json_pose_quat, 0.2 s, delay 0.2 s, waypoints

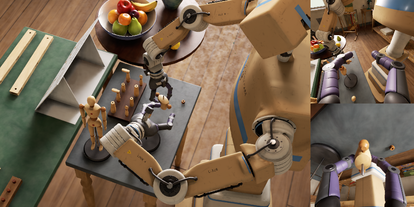R 373 -233 823, -24 21 -95, -68 -73 1, 30, tips 0 -22 145, 0 24 146. L 345 68 1194, -48 -80 -35, -85 53 -4, 43, tips 0 30 146, 0 -30 147. Base. Camera 292 918 2464, 6 -57 -82, -99 -14 3
{"right": {"position": [0.373, -0.233, 0.823], "rotation": [0.053, -0.918, 0.363, 0.151], "gripper": 0.030, "thumb": [0.000, -0.022, 0.145], "index": [0.000, 0.024, 0.146]}, "left": {"position": [0.345, 0.068, 1.194], "rotation": [0.490, 0.390, -0.724, 0.289], "gripper": 0.043, "thumb": [0.000, 0.030, 0.146], "index": [0.000, -0.030, 0.147]}, "base": [0.000, 0.000, 0.000]}

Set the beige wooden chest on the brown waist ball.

{"right": {"position": [0.380, -0.212, 0.903], "rotation": [0.058, -0.860, 0.478, 0.167], "gripper": 0.015, "thumb": [0.000, 0.003, 0.135], "index": [0.000, -0.013, 0.128]}, "left": {"rotation": [0.489, 0.390, -0.724, 0.290], "gripper": 0.044, "thumb": [0.000, 0.031, 0.145]}, "base": [0.000, 0.000, -0.001]}
